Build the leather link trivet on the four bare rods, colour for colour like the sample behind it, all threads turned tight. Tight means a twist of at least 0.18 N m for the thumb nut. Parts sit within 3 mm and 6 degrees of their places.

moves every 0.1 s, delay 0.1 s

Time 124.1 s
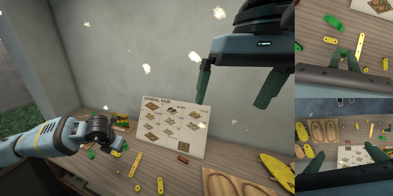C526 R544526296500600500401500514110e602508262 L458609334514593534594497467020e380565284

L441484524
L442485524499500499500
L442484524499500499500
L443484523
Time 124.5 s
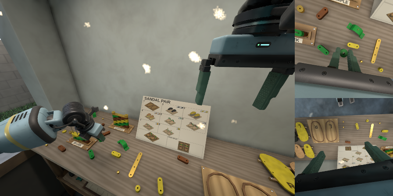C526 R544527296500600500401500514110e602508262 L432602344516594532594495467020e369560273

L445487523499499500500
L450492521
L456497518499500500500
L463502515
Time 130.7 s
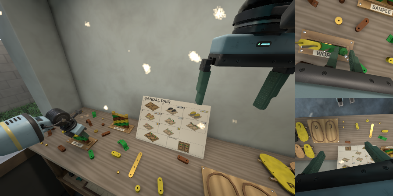C526 R544527296500600499401500514110e602508262 L401617360513592537595500467028e366563267

L502483467
L523490468
L545497475500501500500
L557501480e507503512
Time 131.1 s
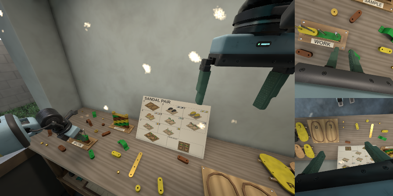C526 R544527296500600500401500514110e602508262 L411612347513592537594500467028e362561262

L558502482499501500500e512505519
L558502483499502500500e515507523
L556503483
L550506486500501500500
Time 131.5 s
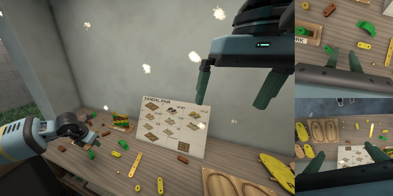C526 R544527296500600499401501514110e602508262 L436613340514592536594500465028e368564271

L543509490
L534515493500501500500
L524518497
L514518500
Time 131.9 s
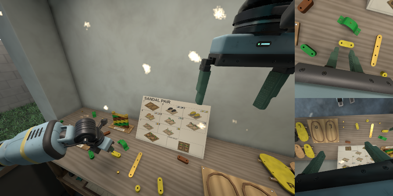C526 R544527296500600500401500514110e602508262 L451619337514592536593500464028e376570279

L507515502
L502508502
hold
hold
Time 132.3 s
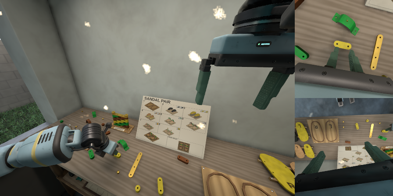C526 R544527296500600500401500514110e602508262 L453623338514592536593500464028e378572280

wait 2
L500502501500500500540
L500505502500500500540
L500508504500500500540
L500510505
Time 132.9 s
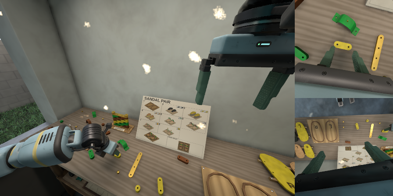C526 R544527296500600500401500514110e602508262 L453624338514592536593500464055e378572280

L500512505
L501513506
L502514506500501500500e504502503
L502514506
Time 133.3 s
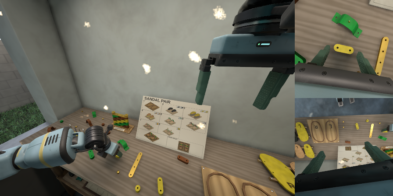C526 R544527296500600500401500514110e602508262 L453630341514592536593500464074e379574280

L502511505
L501508503
L501504501
hold
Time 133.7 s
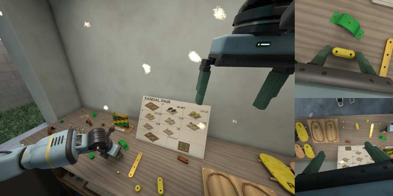C526 R544527296500600500401500514110e602508262 L454634343514592536593500464074e381576282

L500500500
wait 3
L500500500500500500460
L500500500500500500460
L500500500500500500460
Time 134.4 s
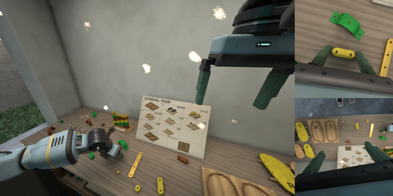C526 R544527296500600500401500514110e602508262 L454634343514592536593500464059e381576282

L500500500500500500490
L500494500500500500490
L500485500500500500490
L497473501
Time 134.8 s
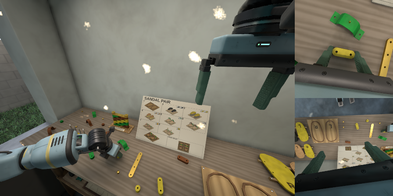C526 R544527296500600499401500514110e602508262 L454632343514592536593500464058e381574282

L492463502
L480458506500499500500
L467459510
L456461513500499500500
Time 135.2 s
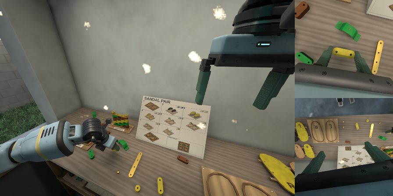C526 R544527296500600500401500514110e602508262 L447616344514592537593500464058e375567279

L452464514499499500500
L449468515499499500500
L448473516500499500500e485484483
L446480516500498500500
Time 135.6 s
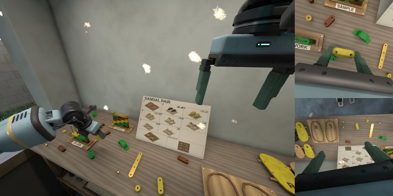C526 R544527296500600500401500514110e602508262 L426602350514592536594500465058e368560271

L444487517
L446495516
L451499515501499500500
L458504512
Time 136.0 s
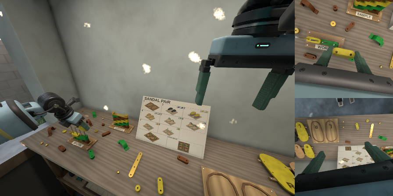C526 R544527296500600500401500514110e602509262 L403597357513592536594499467058e365558266

L465506510
L474507508
L481507505
L489505503
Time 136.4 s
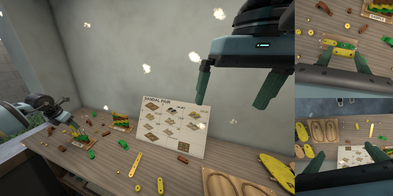C526 R544527296500600500401500514110e602508262 L389600361513592537595500468058e364559265

hold
hold
L500500500
hold
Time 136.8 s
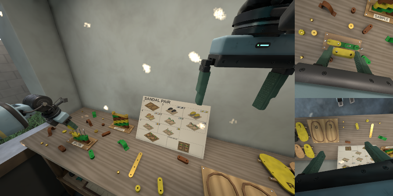C526 R544527296500600500401500514110e602508262 L386600361513592537595500468058e364559265

L500500501
L501499504
L502499506
L503499506501500500500
L502500505
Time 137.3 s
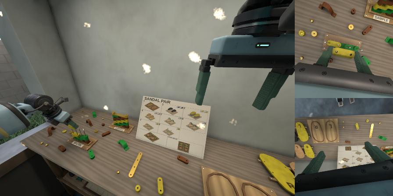C526 R544527296500600500401500514110e602508262 L387600363513592537595500468058e365559267

L501500505501500499500
L501501506
L502501506501500500500
L502502505501500500500
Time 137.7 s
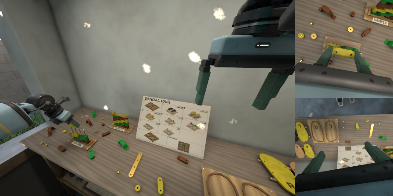C526 R544527296500600500401500514110e602508262 L388601365514591538595499468058e366560269

L501502503
L500503501
L500504501
L500504500
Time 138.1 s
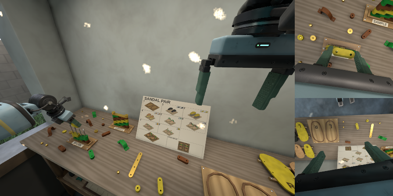C526 R544527296500600500401500514110e602508262 L388601366514591539595499468058e367560269

L500504500
L500504500
L500504500
L500503500
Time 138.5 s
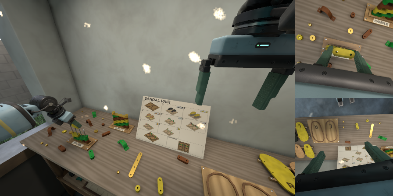C526 R544527296500600500401500514110e602508262 L388603367514591539595500468058e367561269

L500503500
L500504500
L500504500
L500503500
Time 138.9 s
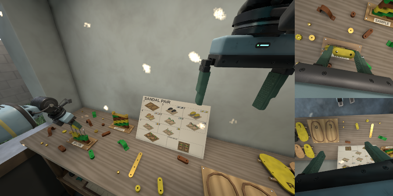C526 R544527296500600500401500514110e602508262 L388605367514591539595500468058e367561269

L500504500
L500505500
L500506500
L500506500
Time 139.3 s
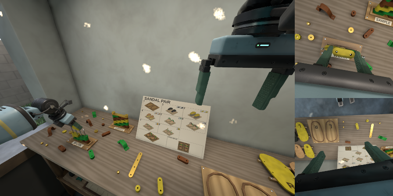C526 R544527296500600500401500514110e602508262 L388606367514591539595499468058e367561269

L500505500
hold
hold
hold
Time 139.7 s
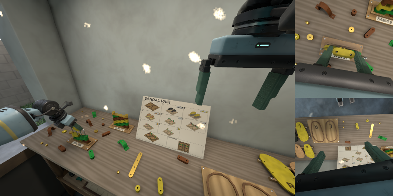C526 R544527296500600500401500514110e602508262 L388608367514591539595500468058e367562269

L500509500
L500519500e499501498
L500524500
L500522500
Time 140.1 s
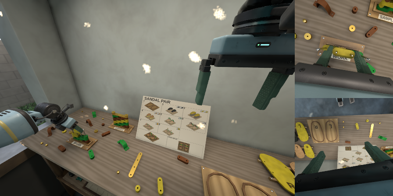C526 R544527296500600499401500514110e602508262 L388614366514591539595500468058e367562269

L500518499
L500512500
L500506500
hold
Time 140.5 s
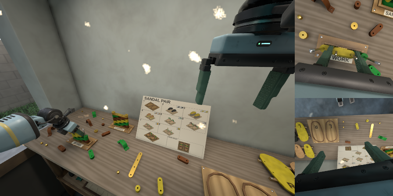C526 R544526296500600500401500514110e602508262 L388620366514591539595500468058e367564269

hold
hold
L500501500500501500510
L500501500500501500508
hold
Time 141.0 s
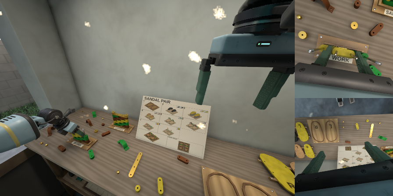C526 R544527296500600500401500514110e602508262 L388620366514591539594500467066e367564269

hold
L499495498
L498487494
L497481485
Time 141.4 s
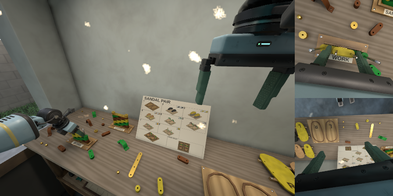C526 R544527296500600499401500514110e602508262 L388618365514591539594500467066e366563268

L496478472
L508475469
L529472475498500500500
L546471483496500501500
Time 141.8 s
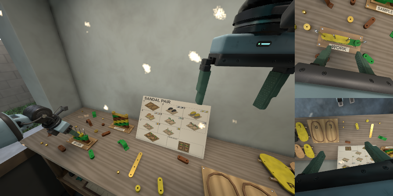C526 R544526296500600500401500514110e602508262 L393607354514591538594500467066e361559260

L552470487495500502500
L553473488494500502500
L555477487494500502500
L556482487495500502500e520498529
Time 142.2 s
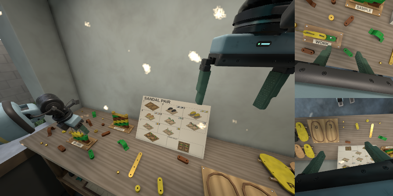C526 R544527296500600499401501514110e602508262 L416595348511594531594500467066e366558269

L556487487495500502500e523497530
L553493487496500502500e524498529
L549498488496500502500
L542500490
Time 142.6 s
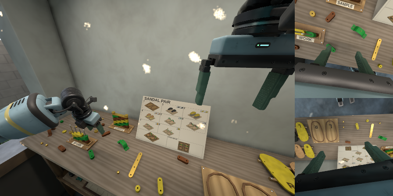C526 R544527296500600499401501514110e602508262 L439592343508596525595500467066e376558281

L534500492
L526500493
L520500495
L513500497
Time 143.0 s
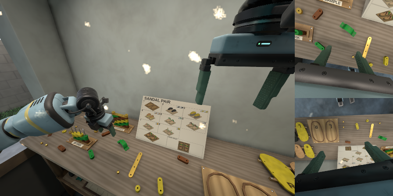C526 R544526296500600500401500514110e602508262 L451592340508597524595500467066e383558288

hold
hold
hold
hold
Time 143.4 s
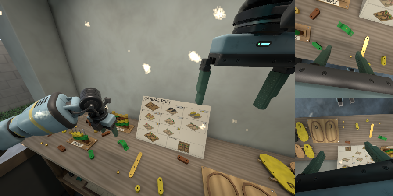C526 R544527296500600500401500514110e602508262 L452592340508597524595500467066e384558288

hold
B501502500
B502506501
B503510502
B505513503
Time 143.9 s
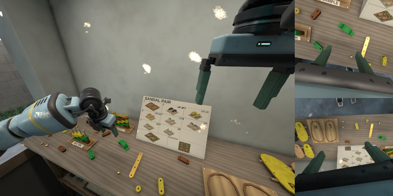C526 R544527296500600500401500514110e602508262 L452592340508597524595500467066e383558288

B506517503
B508520504
B509524504
B510527505
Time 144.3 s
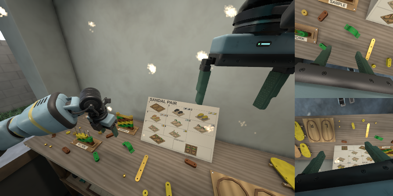C526 R544527296500600500401500514110e602508262 L452592340508597524595500467066e383558288

B510529505
B511531506
B512534506
B513536507
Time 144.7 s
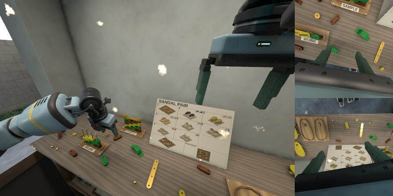C526 R544527296500600500401500514110e604508261 L452592340508597524595500467066e385558288

B513537507
B514537507
B514538507
B514539507
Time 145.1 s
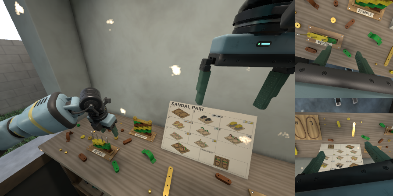C526 R544527296500600500401500514110e602508262 L452592340508597524595500467066e383558288

B514539507
B514538507
B513537507
L501500500 B513535506
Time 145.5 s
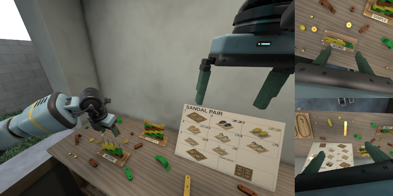C526 R544527296500600499401500514110e602508262 L452592340508597524595500467066e384558288

B512533506
B511532506
B511530506
B510527505
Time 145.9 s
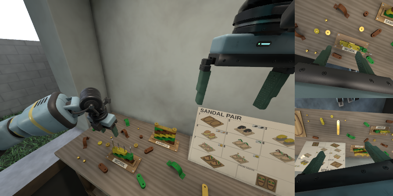C526 R544527296500600499401500514110e604508261 L452592340508597524595500467066e385558287

B509523504
B507520504
B506517503
B505513502
